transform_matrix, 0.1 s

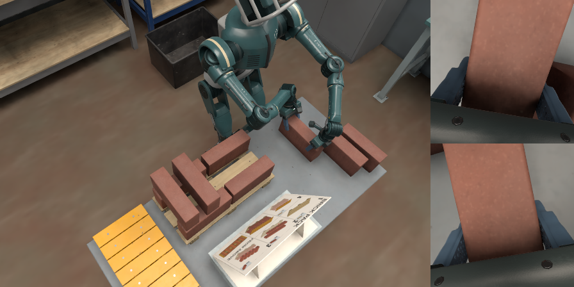R 365 64 87, 44 -1 -90, -2 -100 0, 67. L 517 61 85, -22 0 -98, 1 100 0, 67. Base. Camera 836 -899 1536, -37 34 -86, 63 78 4
right matrix: 0.897 -0.020 0.441 0.365 -0.019 -1.000 -0.009 0.064 0.441 -0.001 -0.898 0.087; gripper: 0.067
left matrix: -0.976 0.007 -0.219 0.517 0.007 1.000 0.000 0.061 0.219 -0.001 -0.976 0.085; gripper: 0.067
base: 0.000 0.000 0.000

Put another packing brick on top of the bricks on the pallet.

right matrix: 0.897 -0.020 0.441 0.364 -0.019 -1.000 -0.009 0.064 0.441 -0.001 -0.898 0.096; gripper: 0.056
left matrix: -0.977 0.005 -0.212 0.517 0.007 1.000 -0.007 0.060 0.212 -0.008 -0.977 0.094; gripper: 0.057
